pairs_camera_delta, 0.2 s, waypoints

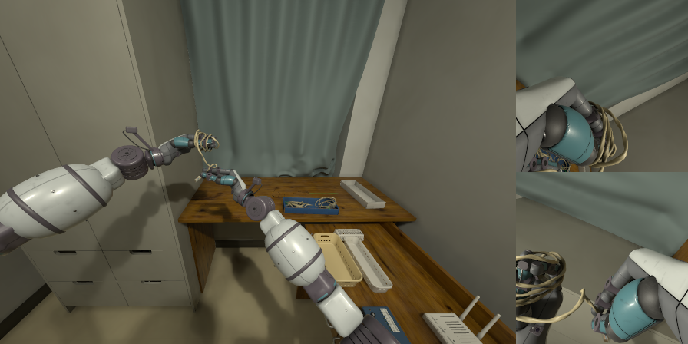R -200 7 669, -97 -22 -10, 0 -43 90, 0, tips 22 46 154, 30 64 155, 6 62 155. L -172 -110 620, 100 -8 -4, -1 40 -92, 0, tips 21 -54 152, 30 -65 156, 6 -56 152. Base. Head 0 23. Camera 770, 0 -92 -39

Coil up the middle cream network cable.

R: position x=+3 y=+4 z=-1 rotation rx=+0.0 ry=+5.5 rz=+2.3 thumb thumb_x=-1 thumb_y=+8 thumb_z=-3 index index_x=+0 index_y=-5 index_z=-2 middle middle_x=+0 middle_y=-5 middle_z=-2 | L: position x=-1 y=-4 z=+2 rotation rx=+0.5 ry=-2.2 rz=-6.4 grip=+1 thumb thumb_x=+4 thumb_y=-27 thumb_z=-12 index index_x=-1 index_y=+24 index_z=-10 middle middle_x=+0 middle_y=+4 middle_z=-2 | base forward=+0 left=+0 turn_left=+0.0 | head pan=+0.1 tilt=-0.2
